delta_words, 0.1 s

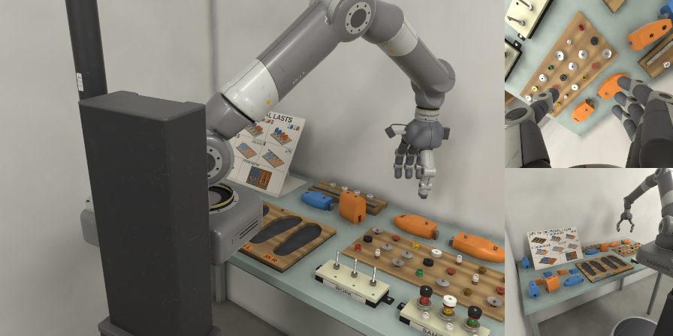R 454 492 1111, -1 100 -1, 3 1 100, 101, tips 0 -66 176, 30 58 178, 0 58 178, -30 58 178. Base. Camera 709, 0 38 92, 100 -1 0

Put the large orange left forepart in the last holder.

R right 31 down 46 away 31 cw 18 tipright 1 close 7t500503500i500497500m500497500r500497500 B500500500
